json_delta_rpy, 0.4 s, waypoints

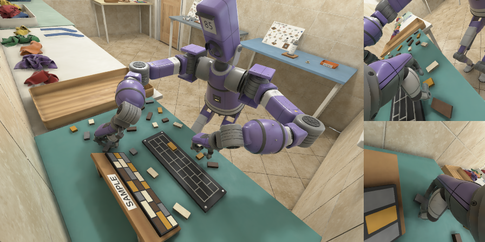R 672 -215 5, 0 0 -100, 41 -91 0, 9, tips 17 29 107, 18 62 108, 6 44 74, -10 40 66. L 470 125 28, 0 0 -100, 25 97 0, 15, tips 17 -26 106, 17 -68 108, 6 -43 74, -10 -40 66. Base. Camera 954 277 605, -67 -37 -64, -55 83 10

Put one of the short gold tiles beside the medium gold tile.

{"right": {"position": {"x": 0.0, "y": 0.1, "z": -0.6}, "grip": 0.00, "thumb": {"thumb_x": 0.6, "thumb_y": 4.0, "thumb_z": -2.7}, "index": {"index_x": 1.0, "index_y": -4.9, "index_z": -2.6}, "middle": {"middle_x": 0.0, "middle_y": 0.0, "middle_z": -3.0}, "ring": {"ring_x": 0.0, "ring_y": 0.0, "ring_z": -3.0}}, "left": {"position": {"x": 0.1, "y": 0.0, "z": -0.1}, "thumb": {"thumb_x": -0.1, "thumb_y": 0.0, "thumb_z": 0.0}, "index": {"index_x": -0.3, "index_y": 0.1, "index_z": -0.1}, "middle": {"middle_x": 0.0, "middle_y": -0.2, "middle_z": -0.6}, "ring": {"ring_x": 0.0, "ring_y": 0.0, "ring_z": 0.1}}, "base": {"forward": -0.1, "left": 0.1, "turn_left": 0.0}}
